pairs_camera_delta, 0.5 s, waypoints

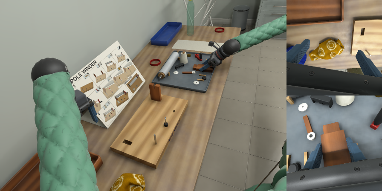R 379 -183 1262, -54 42 73, 42 -62 66, 55. L -202 109 629, 14 76 63, 68 -53 50, 110. Base. Camera 732, -13 -76 -63

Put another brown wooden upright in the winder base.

R: position x=-29 y=-6 z=-54 rotation rx=-6.9 ry=+4.0 rz=+2.7 grip=-10 | L: position x=+0 y=+0 z=+0 | base forward=+0 left=+1 turn_left=+0.0
